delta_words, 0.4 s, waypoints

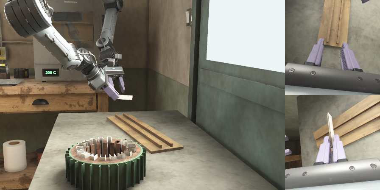R -110 224 1220, 59 73 36, 16 33 -93, 10. L -113 228 1396, 29 71 -64, -91 1 -41, 40. Base. Camera 353, 0 18 98, 100 -1 0

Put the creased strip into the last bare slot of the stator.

R right 5 up 30 near 106 tipaway 20 cw 18 tipleft 15 close 3 L right 0 tipaway 0 B500500500
